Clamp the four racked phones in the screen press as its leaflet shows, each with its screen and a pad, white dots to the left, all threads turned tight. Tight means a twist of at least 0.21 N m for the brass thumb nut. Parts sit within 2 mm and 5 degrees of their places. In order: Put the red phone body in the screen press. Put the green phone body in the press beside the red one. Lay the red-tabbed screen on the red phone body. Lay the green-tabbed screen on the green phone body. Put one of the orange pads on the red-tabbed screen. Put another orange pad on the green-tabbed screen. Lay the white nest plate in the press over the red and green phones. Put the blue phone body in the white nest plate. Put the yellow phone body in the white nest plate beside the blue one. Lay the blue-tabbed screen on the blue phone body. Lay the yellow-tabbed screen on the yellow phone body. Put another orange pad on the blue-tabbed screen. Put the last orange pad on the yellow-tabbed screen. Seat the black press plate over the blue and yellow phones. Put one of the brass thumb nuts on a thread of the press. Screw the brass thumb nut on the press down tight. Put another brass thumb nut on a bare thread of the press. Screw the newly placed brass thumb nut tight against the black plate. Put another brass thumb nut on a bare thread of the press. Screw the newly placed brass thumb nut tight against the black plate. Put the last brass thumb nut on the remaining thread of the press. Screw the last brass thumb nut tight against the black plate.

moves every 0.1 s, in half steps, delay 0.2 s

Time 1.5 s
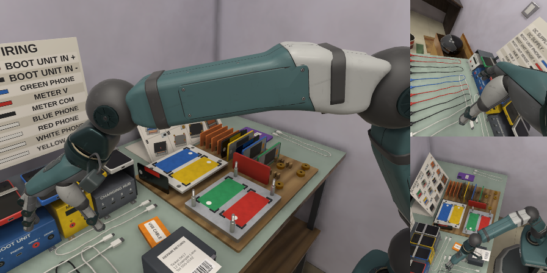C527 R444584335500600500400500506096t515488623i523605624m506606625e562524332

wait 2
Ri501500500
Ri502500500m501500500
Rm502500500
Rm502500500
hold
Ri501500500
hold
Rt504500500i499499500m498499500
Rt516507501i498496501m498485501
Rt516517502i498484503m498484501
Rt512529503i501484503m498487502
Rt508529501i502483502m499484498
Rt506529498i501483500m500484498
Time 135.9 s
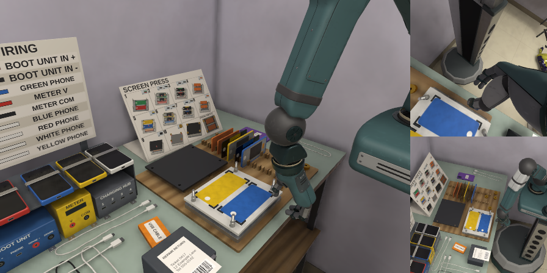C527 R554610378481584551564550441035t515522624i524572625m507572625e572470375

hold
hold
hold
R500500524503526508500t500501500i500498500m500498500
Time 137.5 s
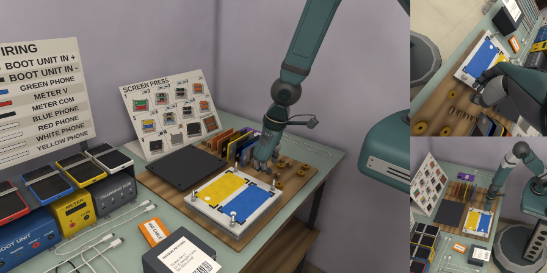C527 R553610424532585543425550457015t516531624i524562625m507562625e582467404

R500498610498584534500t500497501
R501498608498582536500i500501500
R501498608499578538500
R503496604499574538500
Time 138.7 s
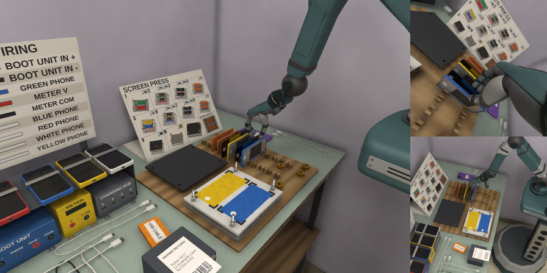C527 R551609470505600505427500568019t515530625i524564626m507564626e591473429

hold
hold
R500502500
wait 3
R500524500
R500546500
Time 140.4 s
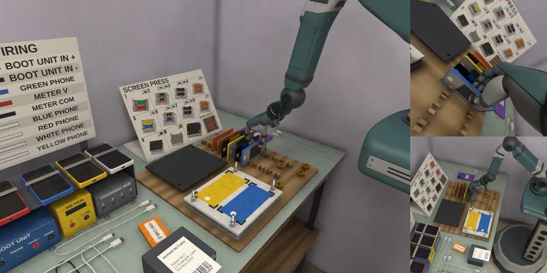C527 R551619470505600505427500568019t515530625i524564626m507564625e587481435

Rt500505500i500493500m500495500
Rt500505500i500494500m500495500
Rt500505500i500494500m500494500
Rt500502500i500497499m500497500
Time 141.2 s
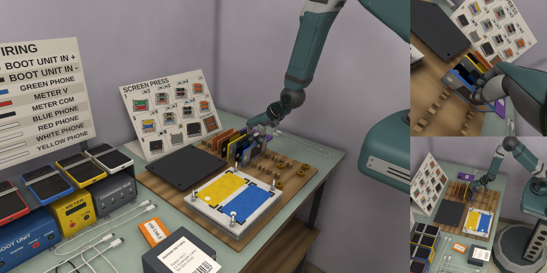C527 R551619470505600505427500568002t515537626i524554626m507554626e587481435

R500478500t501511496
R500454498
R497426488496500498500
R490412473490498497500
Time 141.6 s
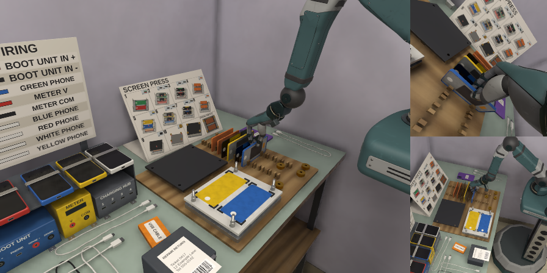C527 R551618470505600505427500568001t515539625i524554626m506555625e587480434

R478426445481498491500
R466452420473498488500
R457476405467498482500
R455488399467500480500
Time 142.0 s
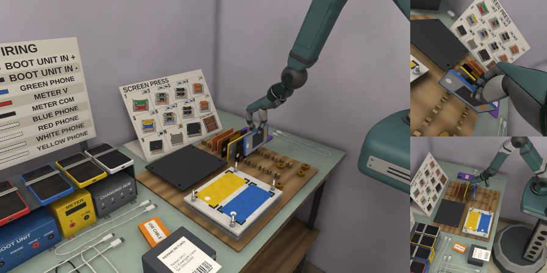C527 R549603464508600499426507567000t515539624i524554626m506555625e594468423

R455492393468498476500
R452494391470498474500
R452496389474498472500
R452496389478498469500
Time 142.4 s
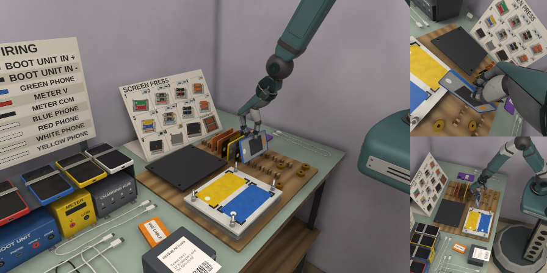C527 R542599444521595477428531562000t515539624i524554626m506555625e591465414

R452498389480498469500
R457504393484498469500
R464526410490498473500
R471548432492498476500
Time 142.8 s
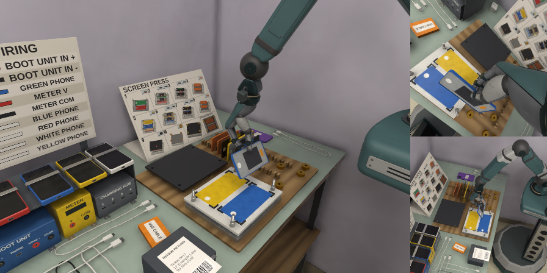C527 R533598421541583463436555554000t515539624i524554626m506555625e582468406

R483562461
R493560482498500494500
R500538496500500498500
hold
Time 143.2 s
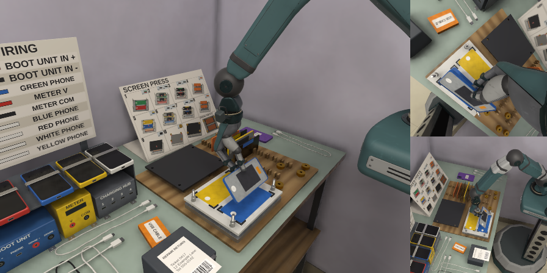C527 R528606406554573459446568550000t515539624i524554626m506555625e570477402

hold
hold
R504516498497504492500
R508532495497506484500
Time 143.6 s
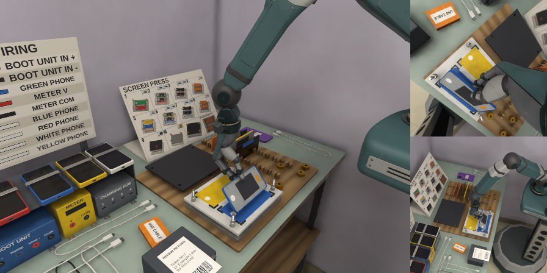C527 R528610405555573459446568549000t515539624i524554626m506555625e567481402

R509532491497506486500
R509520491
R511508491500500500500
R510502493
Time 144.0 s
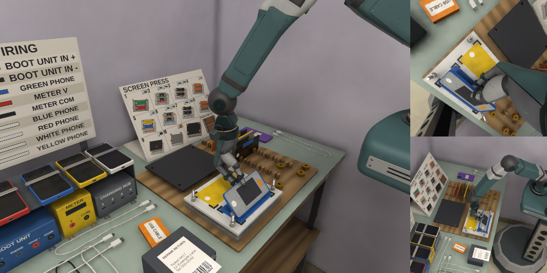C527 R529615404559568456453573550000t515539624i524554626m506555625e563485403

hold
hold
hold
Rt501505499i499496499m500497499
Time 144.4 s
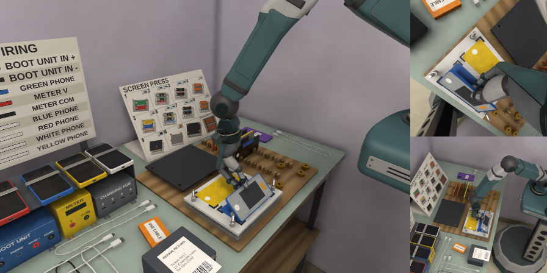C527 R531616403559568456453573550000t515539624i524554626m506555625e563485402

Rt499500500i500499500m500499500
Rt500498500i500502500m500502500
Rt500496499i500506500m500504499
Rt500490499i500512499m500511499
Rt500488500i499513499m500513500
Rm500512500
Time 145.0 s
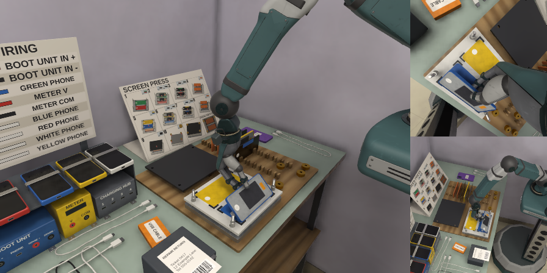C527 R531616403559568456453573550008t515535624i524558626m506559625e563485402

Rt500496500i500504500m500508500
Rm500501500
Ri500499500m500497500
R502502500500500504500m500496500
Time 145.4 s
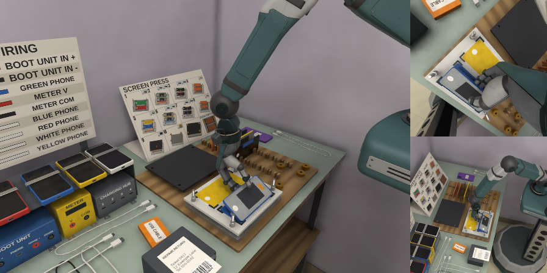C527 R531616403559568456453573550031t515525624i524570625m506573625e563485402

R502504500503502510500i500498500
R502506502505504516500i500499500m500498500
R502508502505504520500
R502508502505504520500
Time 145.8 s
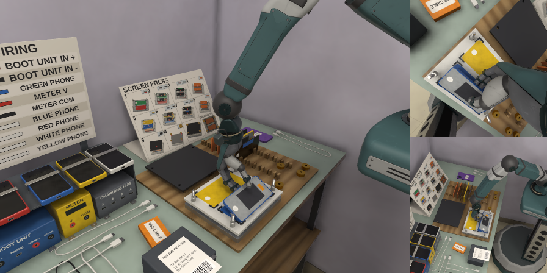C527 R531617403555571457451570551029t515525624i524568625m506569625e564485402

R502510502505504518500m500499500
R500510504505502518500
R500510504505502520500
R502510502505504520500
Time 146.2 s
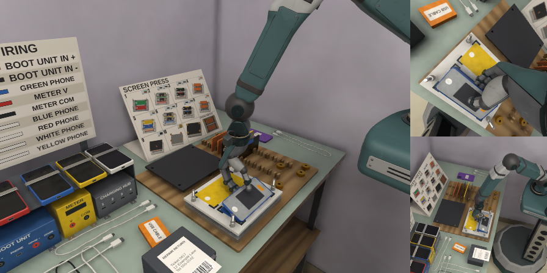C527 R530619403544579458443561555028t515525624i524568625m506569625e566482402

R502510502505504520500
R498508504503504516500
R493504509503502510500
R489494511500502504500
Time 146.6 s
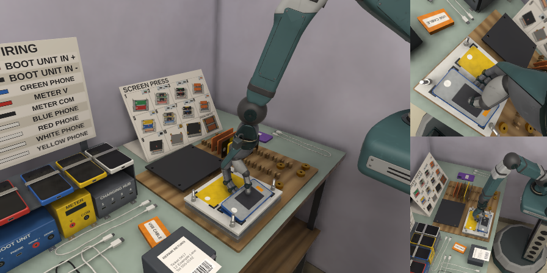C527 R530622404532586460437550559028t515525624i524568625m506568625e567481402

R489480511
R493460509500502500500
R498442502
R504446498
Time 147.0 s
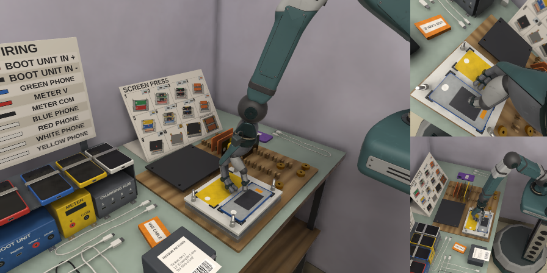C527 R528619406529587460436548560028t515525624i524568625m506568625e568480402

R504472498
hold
hold
R500500500
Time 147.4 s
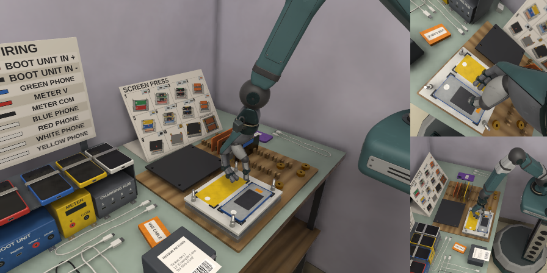C527 R528611406528587460436548560028t515525624i524568625m506568625e573473401

R504498522502500504500t500504500i500496500m500496500
R510496559507500510500
R517496597511502515500t500504500
R524494621515502517500t501505499i499497499m500497499
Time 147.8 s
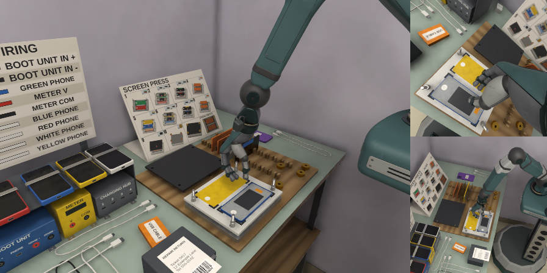C527 R528611409527588461435546561024t515527624i524566625m506566626e574473402

R525494633519500519500t500501500i500499500m500499500
R525494637523500516500t500503499i500498499m500497499
R528494638525498514500t501507498i500496499m500496498
R528494638527498514500t500499500i500501500m500501500
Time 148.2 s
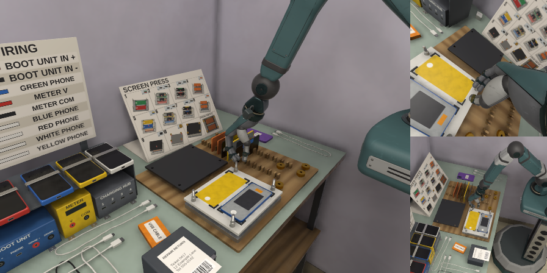C527 R532610434515595471431531566017t515531624i524563625m506563625e579472412

R528494638529496512500t500497501i500502501
R527496636531496508500
R525496625528496506500
R521496603524496504500
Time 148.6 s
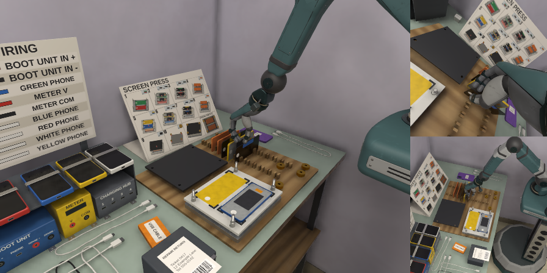C527 R536609462507599490428512568017t515531624i524563625m506563625e585474423

R515498569518498503500
R508498534
hold
hold
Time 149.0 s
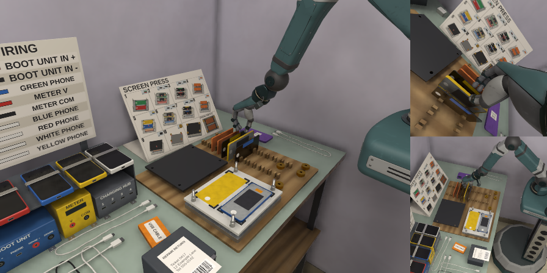C527 R539608480504600504427500568018t515530624i524564625m506564625e588477431

hold
R502526502
R502548502
R500552502500498498500
R500540500
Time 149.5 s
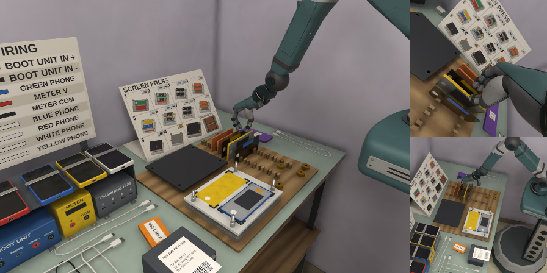C527 R540610481504600505427500568018t515530624i524564625m506564625e588478433

R502522498
hold
hold
hold
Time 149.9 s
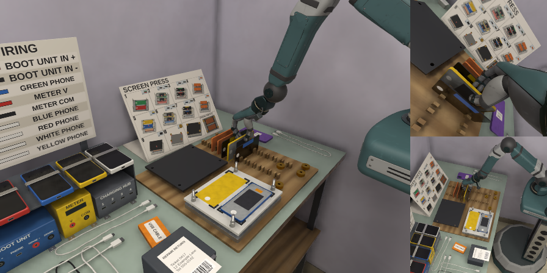C527 R540618481505600505426500567018t515530624i524564625m506563625e584485436

Rt500504500i500495500m500496500
hold
Ri500495500m500496501
Rt500503501i500495500m500496501
R500502500t500503500i500495500m500495500
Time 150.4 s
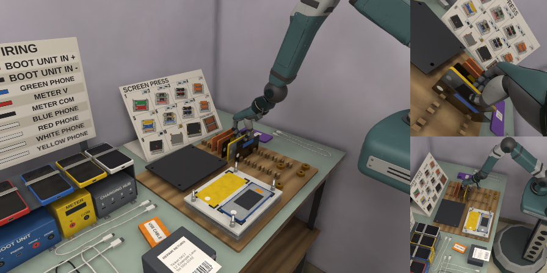C527 R540618481505600505426500567012t515533624i524560626m506560625e584485436

Rt500504500i500494500m500494499
Rt500505500i500494500m500494500
Rt500501500i500498500m500499500
Rt500505498i499497498m500499499
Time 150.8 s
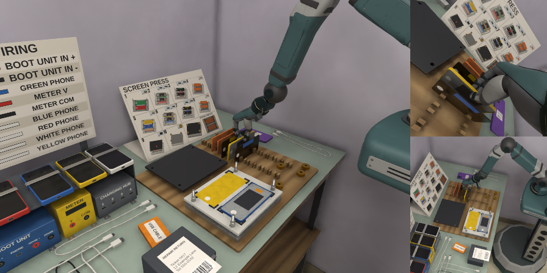C527 R540619481505600505426500567004t515536624i524555626m506555625e584485436

Rt501509496i498496497m500498497
Rt501513496m500497498
Rt501511496i499496497
R500486500t501511497i499493498m499495499
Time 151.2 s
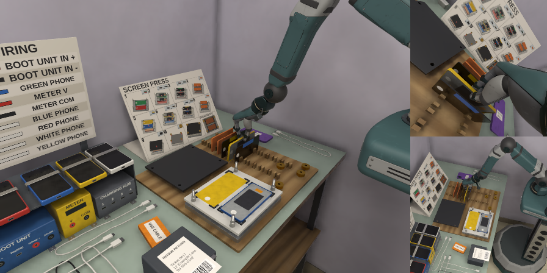C527 R540619481505600505426500567002t515536624i524553626m506553625e584485436

R500466500t501509497i499492498
R500440498
R500418494498500500500
R491412481492500497500
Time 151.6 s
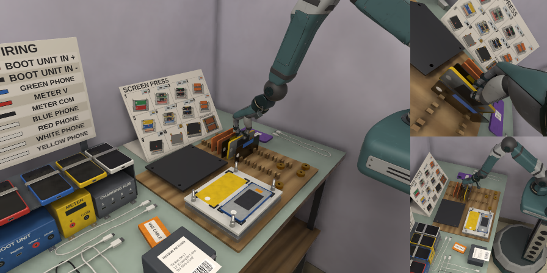C527 R540616481505600505426500567001t515538624i524554626m506554625e585483435

R477420459483500493500
R464442436475498488500
R452468417471498482500
R448486407468498478500
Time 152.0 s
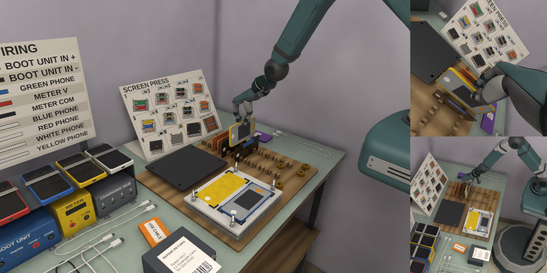C527 R538599477507600500426505567001t515538624i524553626m506553626e591471426

R445494402468498476500
R445496400470498474500
R443496400472498472500
R443496400476498470500
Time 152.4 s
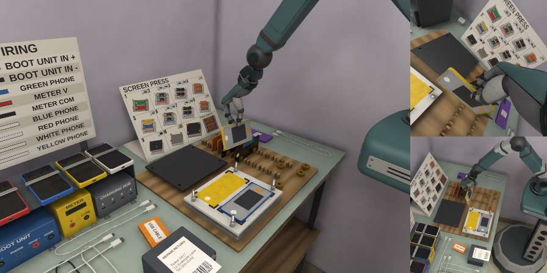C527 R529595458521596479427529562001t515537624i524553626m506553626e587469419

R443498400478498467500
R447506403482498467500
R452520411486498471500
R463540430490500477500t501510497m500495497
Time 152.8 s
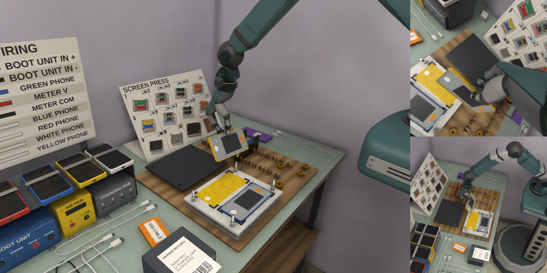C527 R518593437541584464436554554001t515537624i524553626m506553626e577475413

R477558455495500484500
R491566479497500490500
R497564492
R500548500
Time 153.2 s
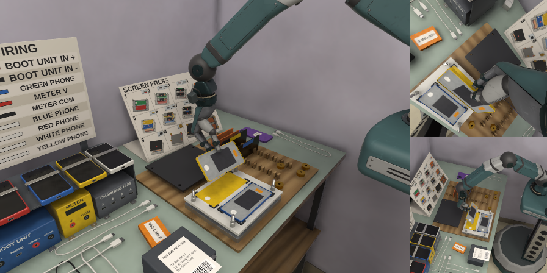C527 R511600422555573458446569549001t515537624i524553626m506553625e565486409

R500524502
hold
hold
hold
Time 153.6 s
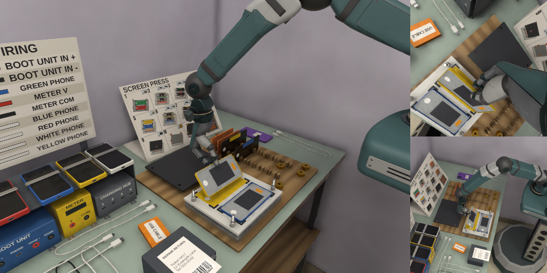C527 R511610421556571458447570548001t515537624i524553626m506553625e561493410

R500510502497500492500
R502522502493498484500
R502530500493498482500
R502526498495500484500
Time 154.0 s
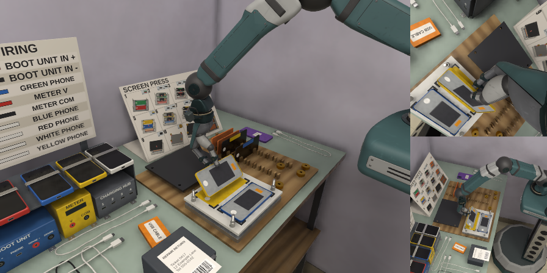C527 R511611421557570457448571548001t515537624i524553626m506553625e560494410

R506518496497500490500
R510512493
R510506493
R508500493
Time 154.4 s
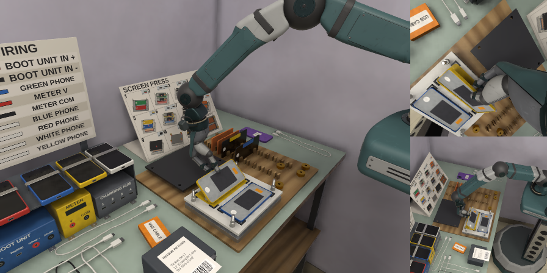C527 R512616421564562455456578545001t515537624i524553626m506553625e556503411

hold
Rt502510497
hold
R502500500
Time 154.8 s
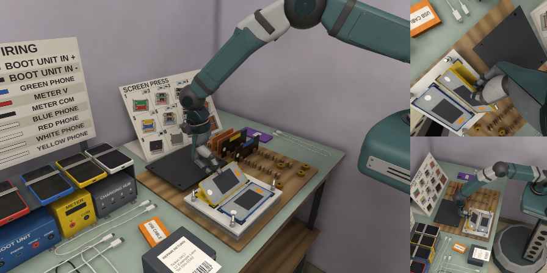C527 R513617419565562455456578545001t515537624i524553626m506553625e557502411

hold
Rt501508498i498495498m500496498
Rt500503499i499498499m500499499
Rt500499500i500501500m500501500
Rt500497500i500503500m500503500
Rt500495500i500506500m500505500
Rt500487500i500515500m500513500
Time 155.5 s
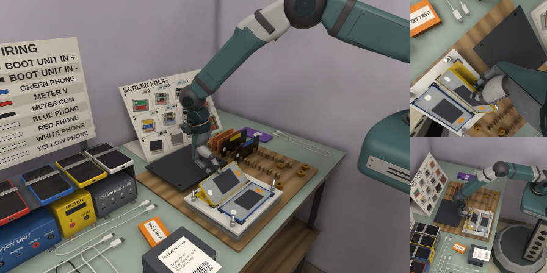C527 R513617419565562455456578545003t515536624i524554626m507554625e557502411

Rt500491500i500514500m500512500
Ri500508500m500510500
Rm500505500
Ri500500499
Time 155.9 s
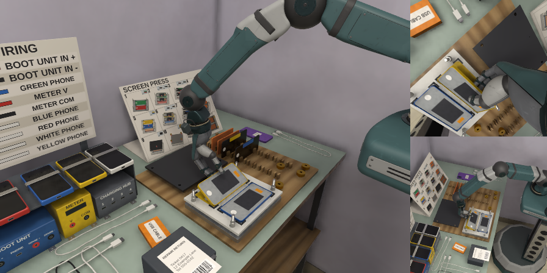C527 R513617419565562455456578545025t515526624i524566626m507566625e557502411

R500500500500500502500m500499500
R500502500503502508500i499499499m500498500
R502504502505502514500m500497500
R504504502507504518500m500498500
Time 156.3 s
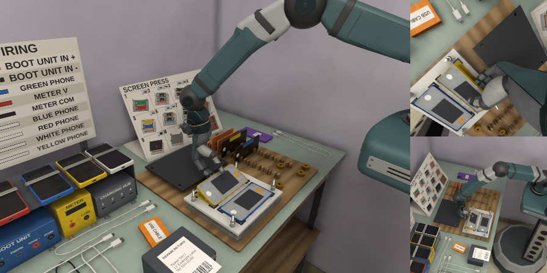C527 R513617419564562455456578545030t515525624i524569625m507571625e557502411

R502506502507504518500i500499500
R502506500507504518500
R502506500507504518500
R502504500507504518500
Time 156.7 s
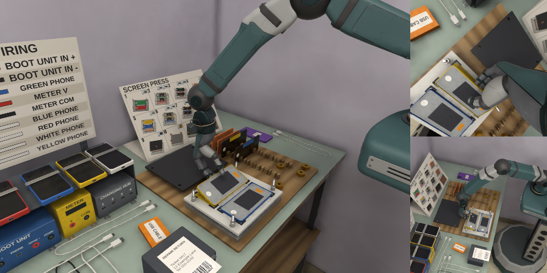C527 R513618420556571457449571549029t515525624i523568625m507569626e559497410

R502506502507504518500
R502506502507504518500
R502508502507506518500
R502506500507506520500i500500501
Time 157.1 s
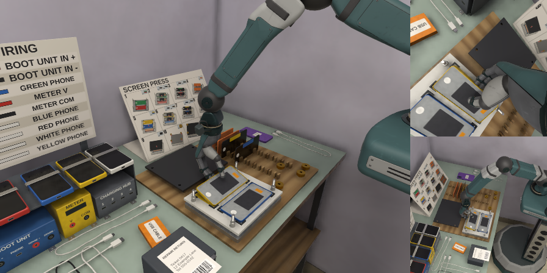C527 R513620420545579459442561554028t515525624i524568625m507569626e561492410

R502506502505504518500
R496506506505502512500
R491500511502502506500
R489486511i500499499
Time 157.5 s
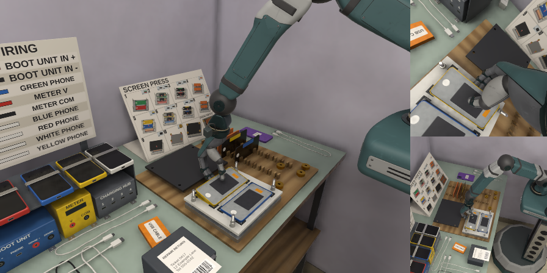C527 R513622420533586461436551558029t515525624i524569626m507568626e563489409

R491470509500502502500
R496450504
R502440500
R502456498
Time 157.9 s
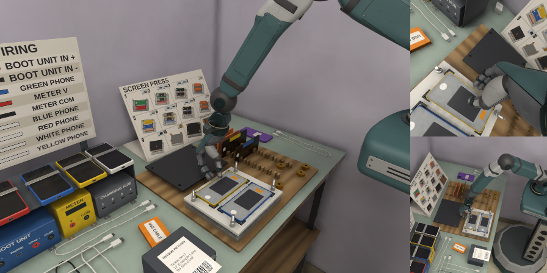C527 R511619422530587462436548560028t515525624i524568625m507568625e564488410

hold
hold
hold
R525498536505498508500t500505500i500496500m500495500
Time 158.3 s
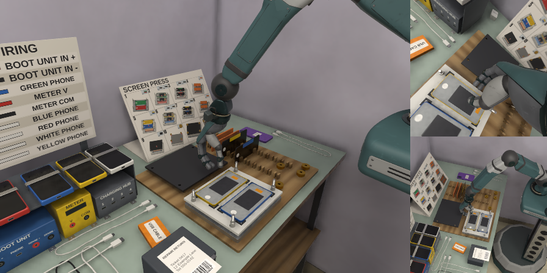C527 R511611422530588462436548560028t515525624i524568625m507568625e568482408

R549498573511498515500t500507499i500497500m500496499
R569498601517498521500t500504500i500497500m500497500
R576498613522498523500t500508498i500496499m500496498
R580498617525498520500t500498500i500501500m499500500
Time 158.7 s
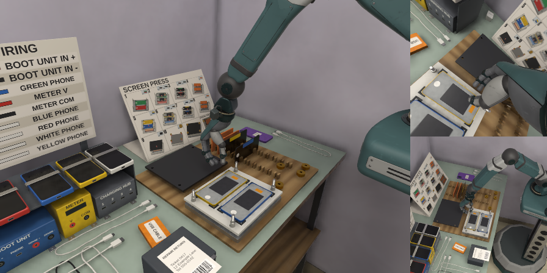C527 R515611429526590465433542561021t515529624i524565625m507565625e571480412

R580498619529498518500t500506498i500497499m500497499
R580498621531498514500t500497501i500501501m500501501
R578498617533498512500
R569498601531500508500
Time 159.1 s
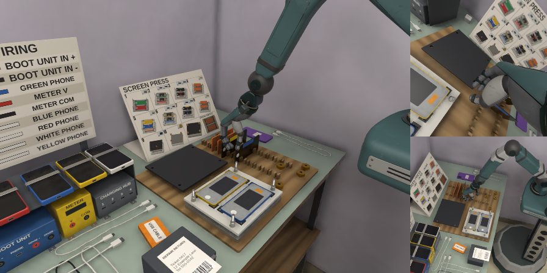C527 R530611453512598482427521566016t515532623i524563625m506563624e581476422

R556500578524500504500
R533500546514500503500
hold
R504500506502500500500
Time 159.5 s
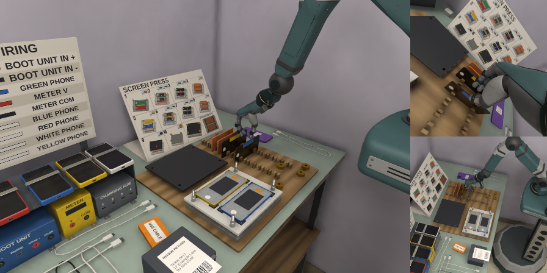C527 R543610474505600502426502568018t515531624i524564626m506563625e588476430

hold
R502504502
R504526502502500500500
R504546502502500502500
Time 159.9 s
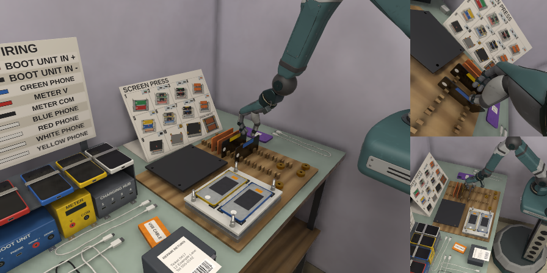C527 R545610476505600505426500568018t515530624i524564626m506563625e589476431

R502552500502500502500
R502542500
R502522500
hold
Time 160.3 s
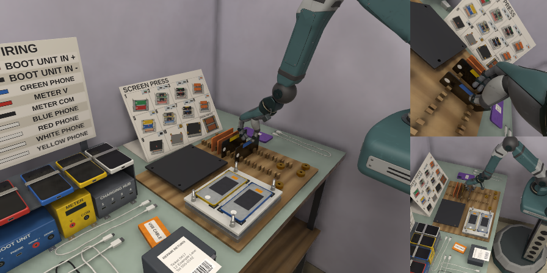C527 R545618476504600506426499568018t515530624i524564626m506563625e586482435

R500500500
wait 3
Rt500504500i500494500m500495500
hold
Rt500504500i500494500m500495500
